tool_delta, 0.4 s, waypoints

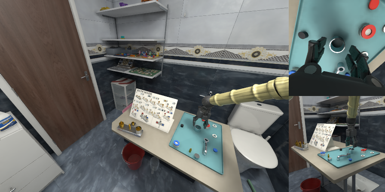R 466 623 580, 0 100 1, 93 1 -36, 70. Base. Camera 702, 0 51 86, 100 0 0

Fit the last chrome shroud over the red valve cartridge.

R500499541 B500500500
